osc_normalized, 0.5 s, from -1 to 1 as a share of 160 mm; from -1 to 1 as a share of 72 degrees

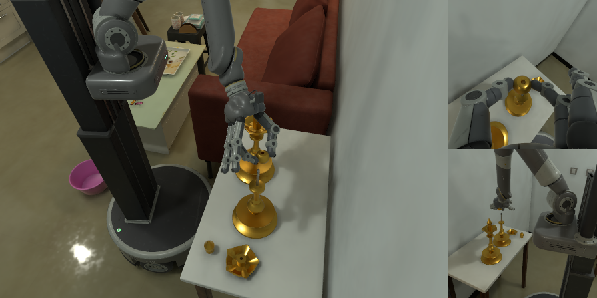R 504 -290 1051, 39 -67 -64, -83 -55 7, 32, tips 0 -29 175, 30 98 175, 0 26 177, -30 106 172. Base. Camera 466 -830 1672, -8 66 -74, 100 8 -4

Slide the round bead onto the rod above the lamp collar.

[-0.050, -0.058, -0.109, -0.003, -0.003, -0.020, 0.77, 0.000, 0.000, 0.000, 0.000, 0.000, 0.000, 0.000, 0.000, 0.000, 0.000, 0.000, 0.000, 0.000, 0.000, 0.000]
